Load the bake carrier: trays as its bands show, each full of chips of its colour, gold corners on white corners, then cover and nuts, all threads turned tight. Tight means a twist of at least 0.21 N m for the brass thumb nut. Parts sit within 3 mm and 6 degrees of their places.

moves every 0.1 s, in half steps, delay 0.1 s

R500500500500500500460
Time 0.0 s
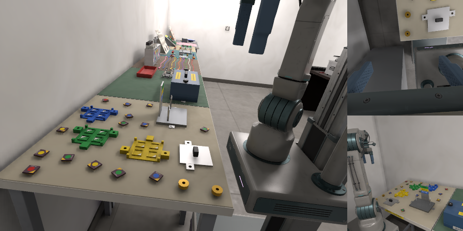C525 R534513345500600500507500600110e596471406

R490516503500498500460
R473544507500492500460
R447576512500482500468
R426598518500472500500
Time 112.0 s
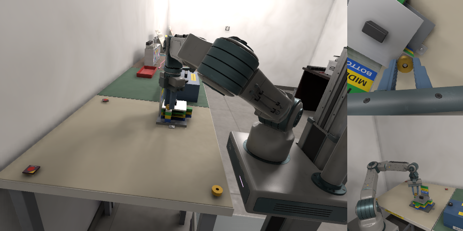C525 R503585438500600500539500408025e528528354

R500500500498604501500e477550498
R500500500500586500510
R500500500500552500509
hold
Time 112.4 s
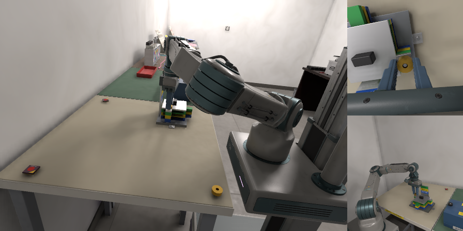C525 R503585438500600500479500402035e525535354

hold
hold
hold
R500500500500470500500
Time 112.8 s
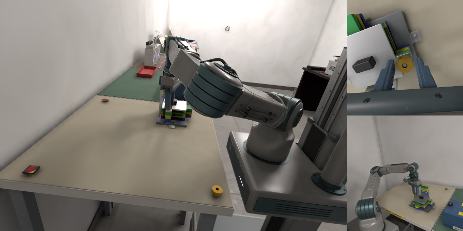C525 R503585438500600500470500405034e524536354

R502500499500438500500e511474501
R502498499500406500500
R500500500502390499500e521454503
R500500500502382499500
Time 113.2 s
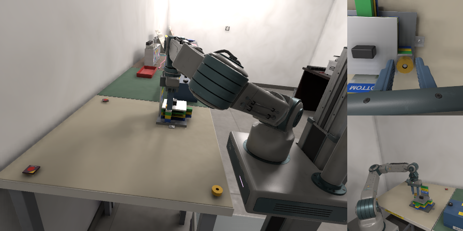C525 R503585438500600500526500403034e528529354

R500500500500380500500e525446510
R500498500500380500500
R501498502500380500500e529444515
R500500500502380499500
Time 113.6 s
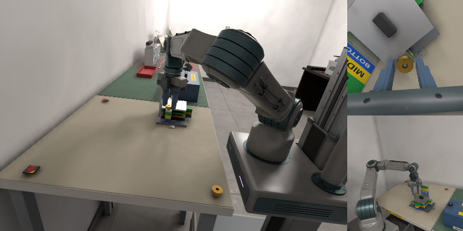C525 R503585438499600499589500454034e533517357

R501500502502380499500e532442520
R500500500500378500500
R500500500500378500500e535440530
R500500500500380500500
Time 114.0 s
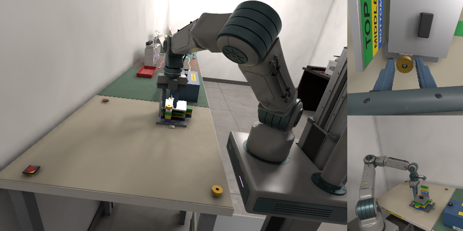C525 R503585438500600499594501535034e540505362

R500500500502380499500e538444535
R500498500500380500500
R500498500500380500500e539448545
R500498500500380500500
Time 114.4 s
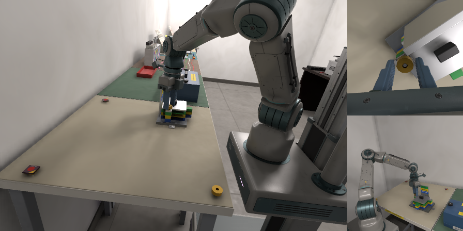C525 R503585438500600499547501588034e546496368

R500500500500380500500e539454552
R500500500500380500500
R501500502500380500500e537462554
R500500500500380500500
